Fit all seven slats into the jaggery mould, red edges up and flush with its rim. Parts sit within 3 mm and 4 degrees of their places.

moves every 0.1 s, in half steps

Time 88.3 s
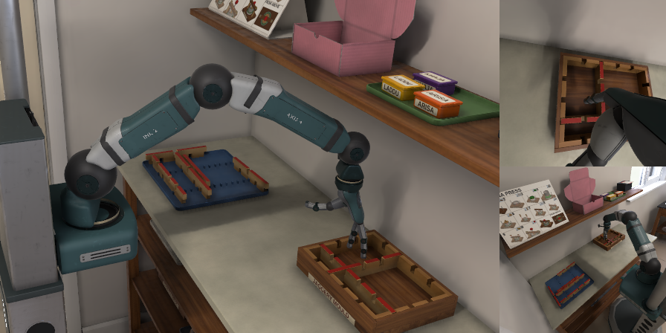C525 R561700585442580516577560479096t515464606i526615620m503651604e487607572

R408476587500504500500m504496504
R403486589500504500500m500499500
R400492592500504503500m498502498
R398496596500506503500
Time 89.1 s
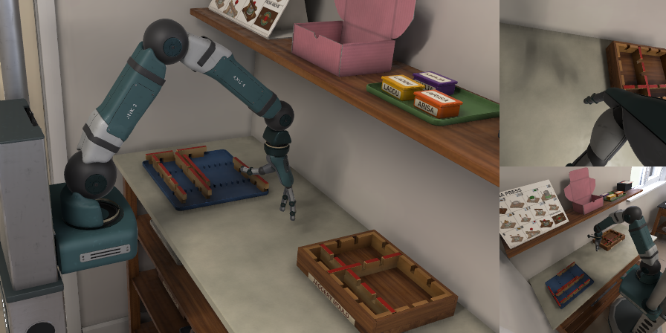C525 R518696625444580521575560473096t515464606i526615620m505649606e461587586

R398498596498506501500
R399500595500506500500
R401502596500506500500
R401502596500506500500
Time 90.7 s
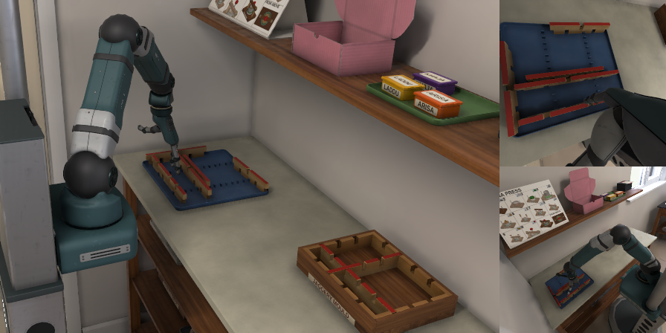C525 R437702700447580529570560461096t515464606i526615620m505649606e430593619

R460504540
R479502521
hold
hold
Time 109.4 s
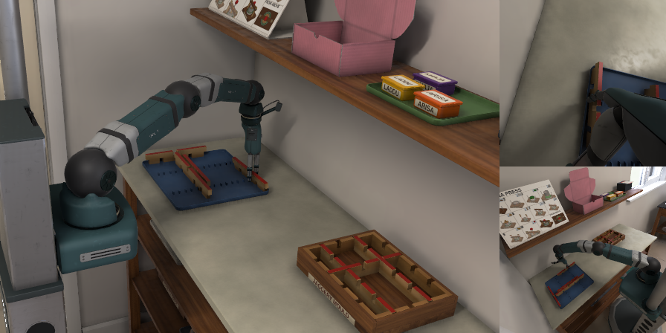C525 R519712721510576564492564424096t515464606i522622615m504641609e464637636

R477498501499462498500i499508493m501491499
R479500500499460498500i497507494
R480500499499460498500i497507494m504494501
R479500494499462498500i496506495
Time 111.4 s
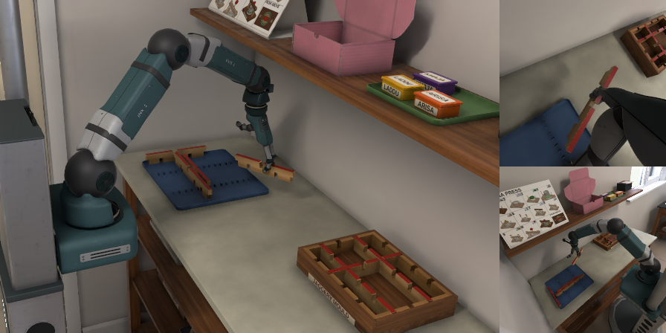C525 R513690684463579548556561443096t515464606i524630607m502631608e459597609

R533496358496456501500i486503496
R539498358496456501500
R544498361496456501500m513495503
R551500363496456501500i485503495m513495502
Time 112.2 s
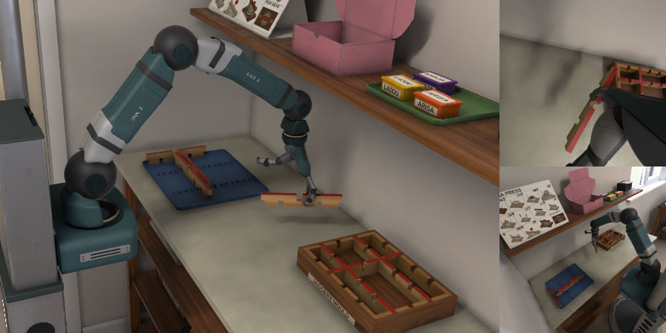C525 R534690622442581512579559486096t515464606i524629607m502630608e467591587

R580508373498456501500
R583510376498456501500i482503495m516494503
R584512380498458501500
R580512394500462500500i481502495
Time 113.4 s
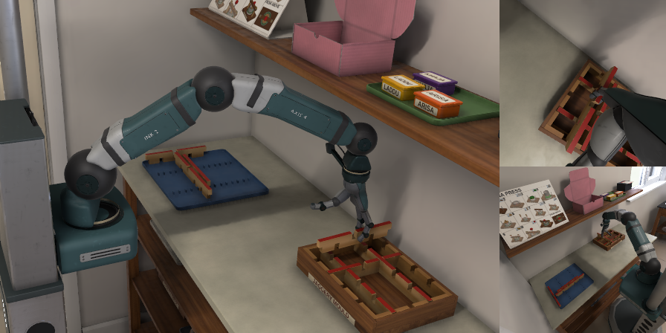C525 R563695580442580482576561524096t515464606i523629607m502630608e488608573

Rm520493502
R500502500i477502494
R498506501
R498510501i476502494m520493502
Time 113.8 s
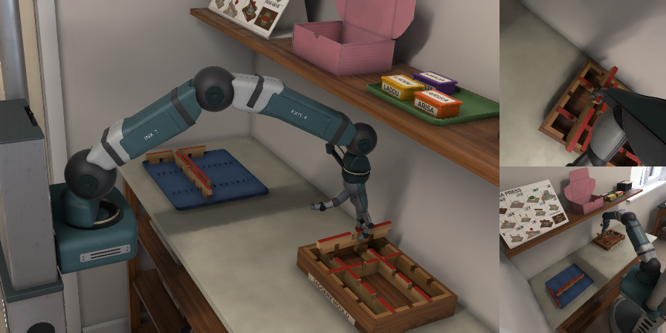C525 R563695581442580482576560524096t515464606i523630607m502630608e488608573

R498510504m521493502
R500512503i475501494
R498512501
R499512498i474500493m522492502
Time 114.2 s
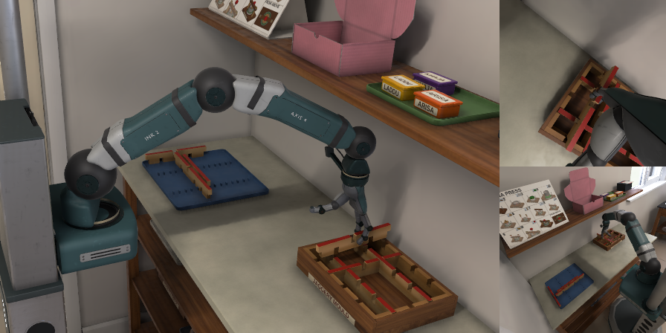C525 R562698581442580482576560524096t515464606i523630607m502631608e488609573

R499512498
R500512500
R500512500
R500512500m523491502
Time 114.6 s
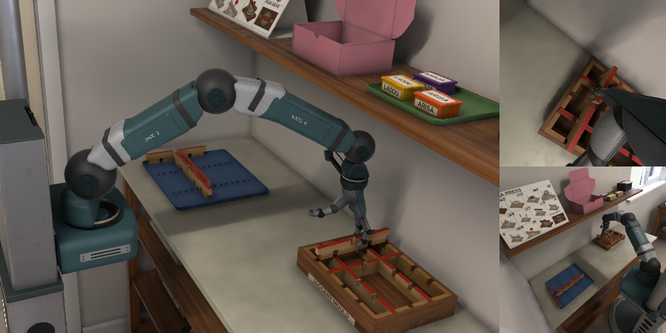C525 R562700581442580482576560524096t515464606i524630607m502631608e489610573

R500512500i474501494
R500512500
R500510500
R500510500m524492502
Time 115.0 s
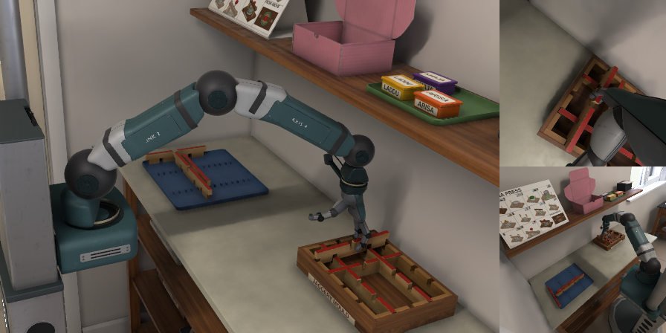C525 R562702581442580482576561524096t515464606i523630607m502630608e489611573

R500512500
R500512500
R500512500
R500512500
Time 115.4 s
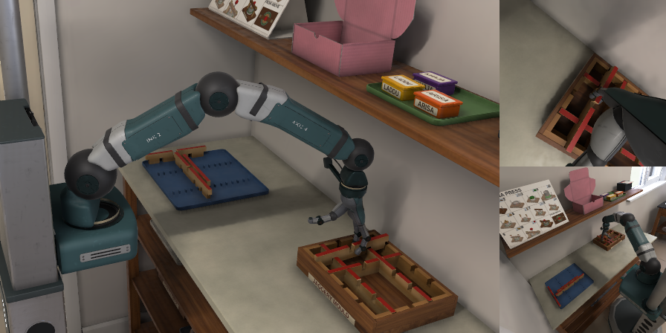C525 R562705581442580482576560524096t515464606i523630607m502631608e490611573

R500512500
R500512500m524491502
R500512500i474501493
R500512500
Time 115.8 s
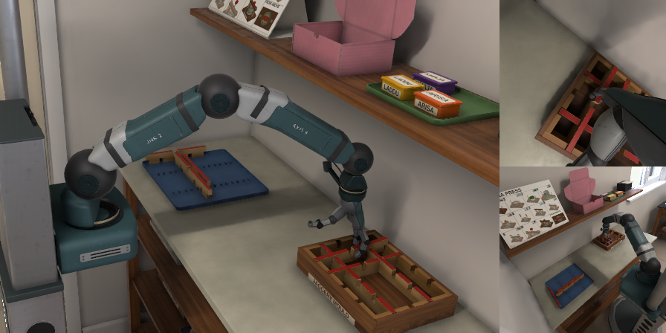C525 R562708581442580482576561524096t515464606i523630607m502631608e491612573

R501512502
R501510502
R500510500
hold
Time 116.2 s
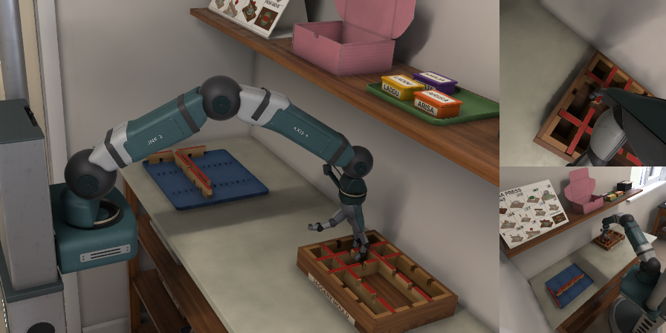C525 R563710581442580482576560524096t515464606i523629608m502630608e491613573

hold
Ri483501497m516497501
Ri500495506m500511494
Ri500495505m502506498
Rm504505500
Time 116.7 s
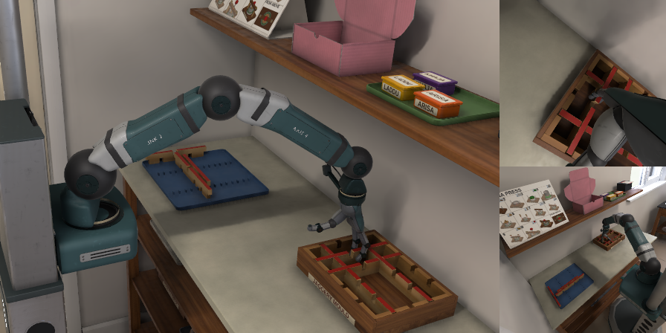C525 R562710581443580482576560524096t515464606i525627611m501636606e491613573

Ri499496503m506500503
Rm507497505
Ri499497503m508497506
Ri499497503m508497505
Ri499496503m508500503
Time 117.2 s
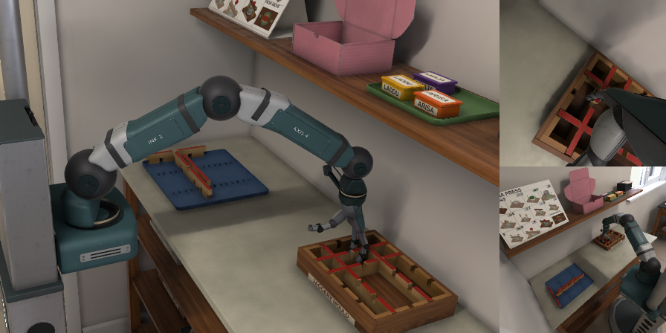C525 R563710581443580482577560524096t515464606i526624614m504637610e491613573

Rm507505498
Ri499496502m506509493
Ri499497503m505513488
R498500504500500503500i499497503m503513488
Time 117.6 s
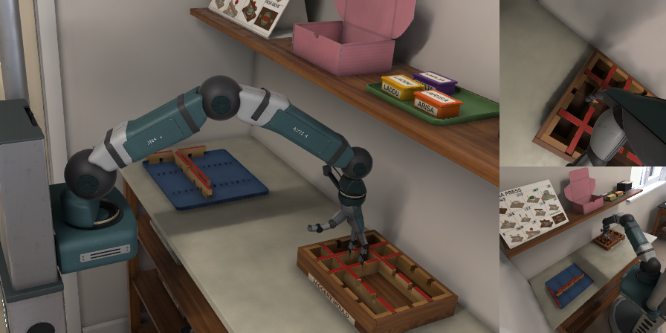C525 R562710581443580483577560523096t515464606i526620617m505646605e491613573

R499500511500512500500i499496503m502512487
R497500518500526500500m500508491
R497498521500536500500m498505496
R501498523500538500500i500499501m495499503
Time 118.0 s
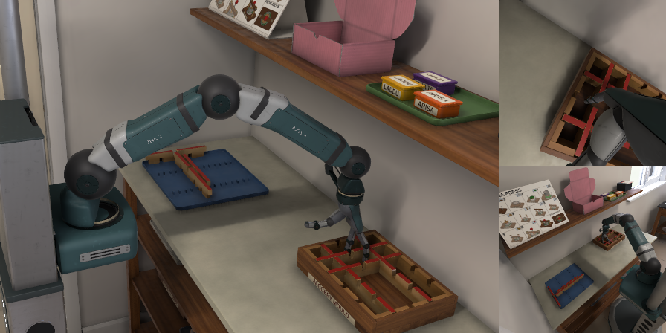C525 R561710583440580490578561513096t515464606i526617619m506655595e491613574

R503496521500538500500m494492510
R503492521500538500500m497489512
R503484521500540500500m501495507
R501478523500538500500m504500502
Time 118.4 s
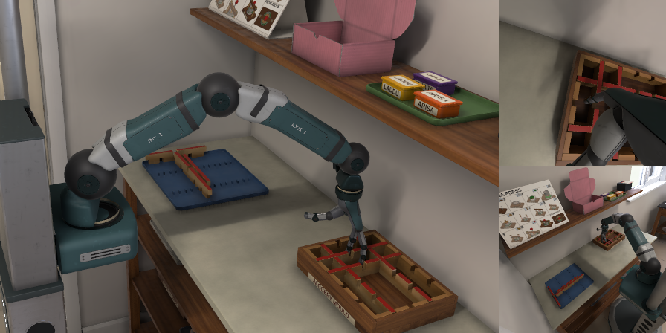C525 R562709589440579506579561491096t515464606i525616620m500648605e490612575

R492470525500524500500
R481462530
R464458547
R445462568500498497500m505496504
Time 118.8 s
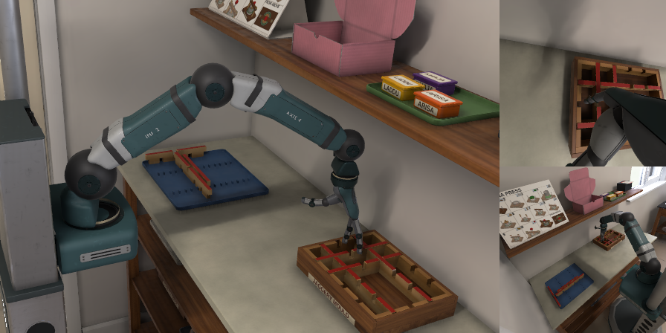C525 R559701596442580516577560479096t515464606i525616620m499654600e486606577

R427472592m511490510
R419480602m503497503
R416490604500500500500m499501500
R411494608m496503498
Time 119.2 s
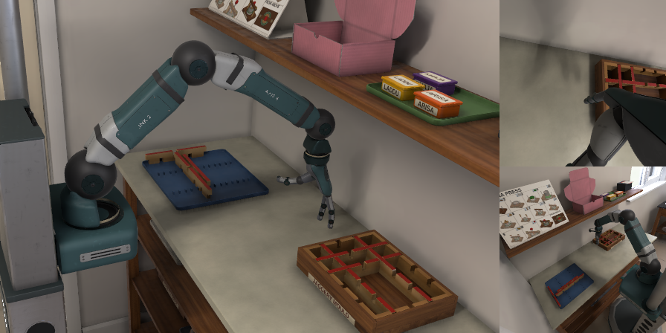C525 R543697615443580515578559480096t515464606i525616620m507647608e475597585

R410496610500500500500m497502498
R412498610502500499500
R414498609
R414498609
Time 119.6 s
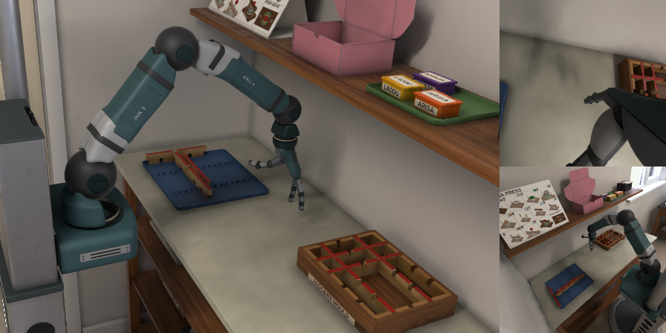C525 R525697638443581516579559481096t515464606i525616620m504649606e465592593

R412498610502500499500
R414498609
R413498607
R414500609502500499500
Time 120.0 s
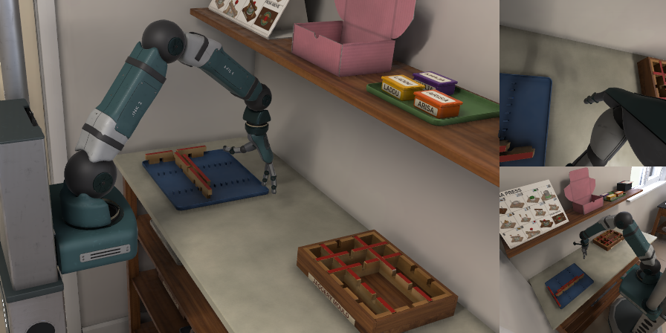C525 R509696657444581517579559481096t515464606i525616620m504649606e457591601

R412502610503500500500
R412504610
R414506609
R414508609503500500500
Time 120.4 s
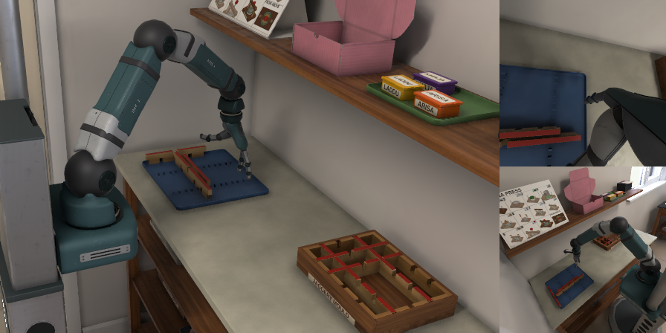C525 R488697682443581517579559482096t515464606i525616620m504649606e451594612

R414508609
R413508607503502500500
R412510610503502500500
R412510610503500500500
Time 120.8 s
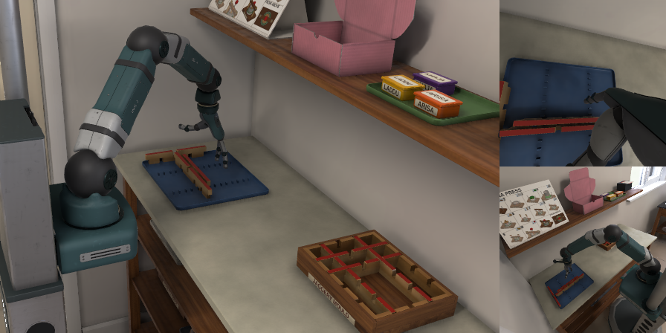C525 R471699705443580519578559483096t515464606i525616620m504649606e445600623

R414510609503500500500
R414510609503500500500
R414510606503500500500
R416508604503500500500
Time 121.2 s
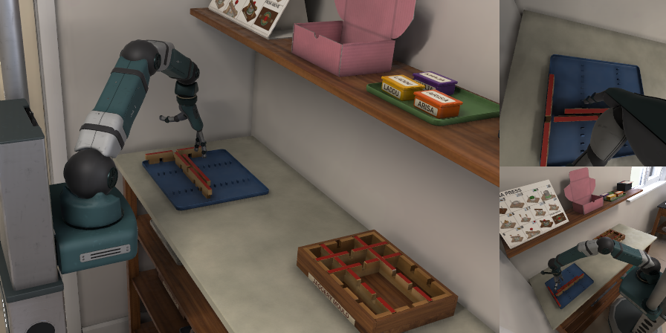C525 R455701724443580519578560483096t515464606i525616620m504649606e438613636

R425506594
R436506579503500500500
R453504559
R470502539
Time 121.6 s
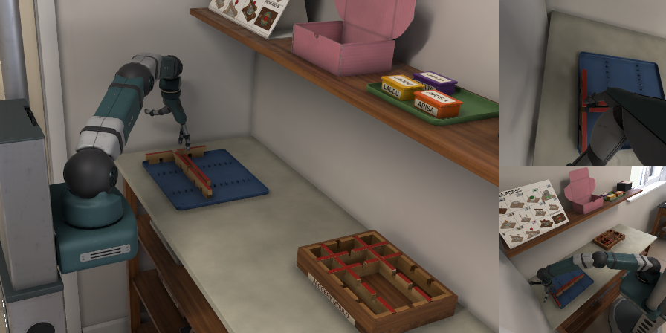C525 R440702742442579520578560484096t515464606i525616620m504649606e432631647

R487500519503502500500
hold
hold
R500498500
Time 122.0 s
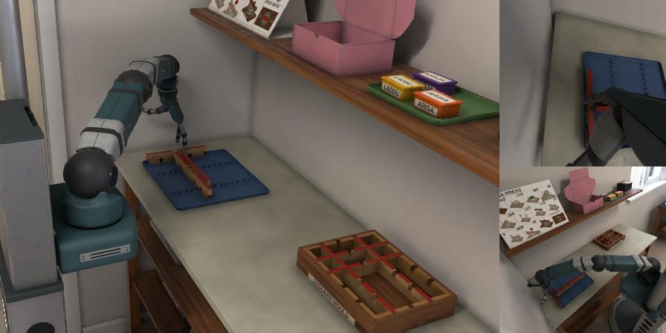C525 R437702746443579521578561484096t515464606i525616620m504649606e432635648

hold
R500500500
R497512500500498500500
R496526501
R498538501
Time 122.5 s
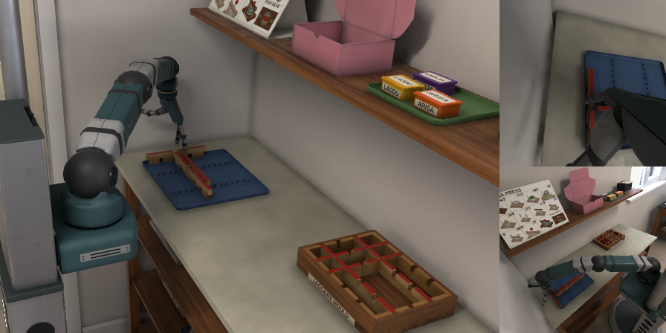C525 R437705746443579521578561485096t515464606i525616620m504649606e431636648

R500542500
R502536499
R500526500
R500514500
